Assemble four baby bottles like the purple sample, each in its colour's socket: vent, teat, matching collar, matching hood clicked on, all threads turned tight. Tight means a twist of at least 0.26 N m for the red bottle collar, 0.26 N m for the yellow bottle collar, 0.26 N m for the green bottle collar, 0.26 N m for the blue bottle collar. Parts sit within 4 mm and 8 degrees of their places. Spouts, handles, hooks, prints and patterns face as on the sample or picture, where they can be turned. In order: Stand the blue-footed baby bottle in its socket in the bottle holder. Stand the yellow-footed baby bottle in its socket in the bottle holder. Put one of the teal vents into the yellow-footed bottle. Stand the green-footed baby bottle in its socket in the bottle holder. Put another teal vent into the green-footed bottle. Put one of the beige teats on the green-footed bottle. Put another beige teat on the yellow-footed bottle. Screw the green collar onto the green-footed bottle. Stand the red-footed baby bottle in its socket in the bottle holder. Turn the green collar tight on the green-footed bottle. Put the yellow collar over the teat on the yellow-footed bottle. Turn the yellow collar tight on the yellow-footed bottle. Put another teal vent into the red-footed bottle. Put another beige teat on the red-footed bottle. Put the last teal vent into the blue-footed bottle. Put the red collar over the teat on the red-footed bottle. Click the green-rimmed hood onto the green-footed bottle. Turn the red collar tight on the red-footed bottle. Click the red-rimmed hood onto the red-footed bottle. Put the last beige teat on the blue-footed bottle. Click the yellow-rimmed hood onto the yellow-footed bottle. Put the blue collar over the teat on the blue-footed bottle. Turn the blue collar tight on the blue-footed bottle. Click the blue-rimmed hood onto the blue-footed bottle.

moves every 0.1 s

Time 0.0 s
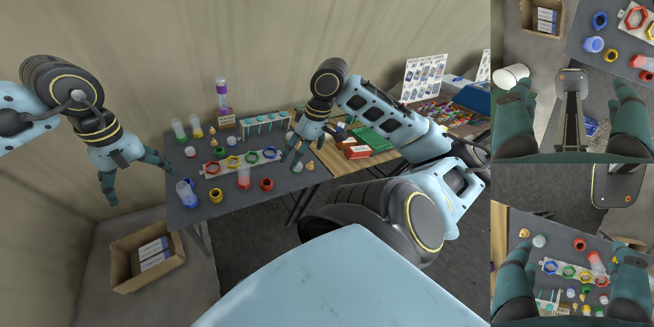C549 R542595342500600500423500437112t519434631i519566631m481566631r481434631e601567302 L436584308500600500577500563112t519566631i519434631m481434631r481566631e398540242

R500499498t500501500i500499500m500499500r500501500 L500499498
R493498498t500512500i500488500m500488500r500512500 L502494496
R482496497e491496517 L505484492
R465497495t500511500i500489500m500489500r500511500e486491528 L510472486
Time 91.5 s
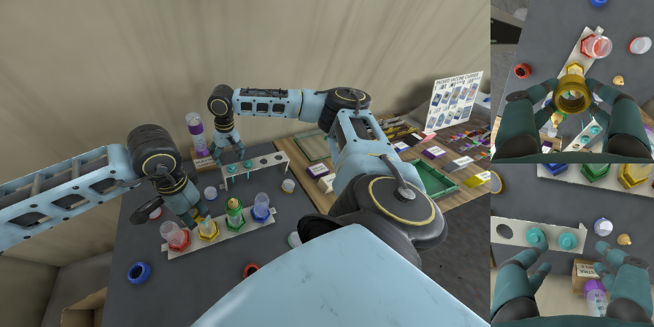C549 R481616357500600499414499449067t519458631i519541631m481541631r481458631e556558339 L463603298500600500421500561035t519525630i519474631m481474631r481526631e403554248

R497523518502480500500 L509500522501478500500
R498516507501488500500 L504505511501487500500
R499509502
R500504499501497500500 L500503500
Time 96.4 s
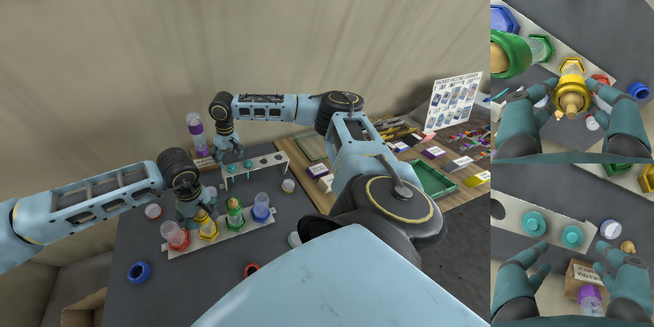C549 R481622361500600500422500437067t519458631i519541631m481541631r481458631e554560340 L464622303500600501437500422035t519525630i519474631m481474631r481526631e407557253

hold
hold
L500502499499497500500t500492498i501513497m501513496r501487496
L500501499499493500500t500501500i500501500m500501500r500501500
L500500499500484500500t500502500i500498500m500498500r500502500
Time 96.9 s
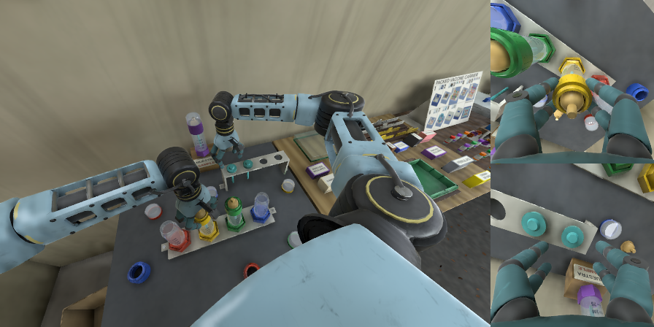C549 R481622361500600500422500437067t519458631i519541631m481541631r481458631e554560340 L464622303500600500440500420037t519527630i519473631m481473631r481527631e407557253

L500500499500473500500t500504500i500496500m500496500r500504500
L500499498500457500500t500507500i500492500m500492500r500507500
L500499498500444500500t500509500i500491500m500491500r500508500
L500499498501435500500t500506500i500494500m500495500r500505500
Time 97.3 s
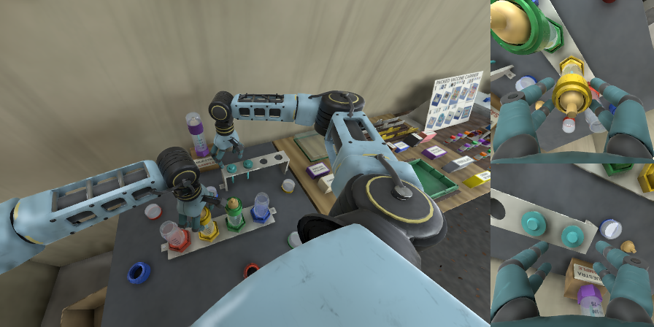C549 R481622360500600500422500437067t519458631i519541631m481541631r481458631e554560339 L464622303500600500483500402053t519535630i519466631m481465631r481534631e407557252

L500499498501431500500i500498500
L500499499501429500500t500500501
L500499499500428499500
L500500499500428499500
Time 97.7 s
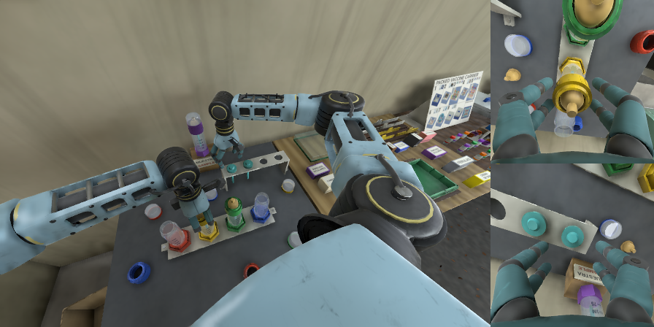C549 R481622360500600500422500437067t519458631i519541631m481541631r481458631e554560339 L464622303500600500556500417055t519536631i519465631m481465631r481535631e407558252

L500500498500428500500
L500500498500428500500
L500500498500428500500
L500500499500428500500
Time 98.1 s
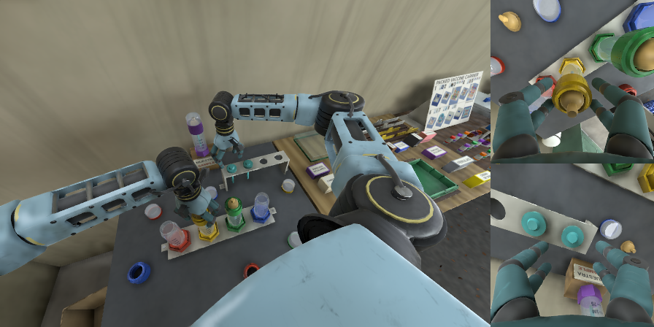C549 R481622360500600500422500437067t519458631i519541631m481541631r481458631e554560339 L464622303500600500598500482055t519535631i519465631m481465631r481535631e407559252

L500499499500428500500
L500499499500428501500
L500499498500429501500
L500500498500429501500
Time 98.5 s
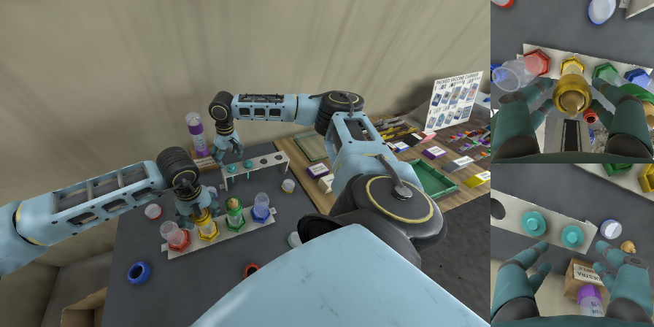C549 R481622360500600500422500437067t519458631i519541631m481541631r481458631e554560339 L464622303500600500582500557055t519535631i519465631m481465631r481535631e407559252

L500500498500429500500
L500500499501428500500
L500500499501428500500
L500499499500428500500
